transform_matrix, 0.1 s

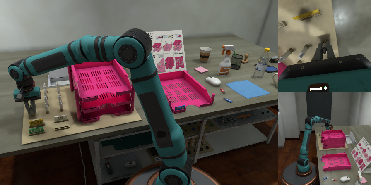R 577 535 41, 0 0 -100, 14 99 0, 14. Camera -483 514 734, 75 -41 -52, -46 -89 4
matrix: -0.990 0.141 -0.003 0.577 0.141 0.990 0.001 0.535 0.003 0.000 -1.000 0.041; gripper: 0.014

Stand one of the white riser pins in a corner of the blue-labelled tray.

matrix: -0.990 0.142 -0.002 0.577 0.142 0.990 0.001 0.531 0.002 0.001 -1.000 0.071; gripper: 0.000
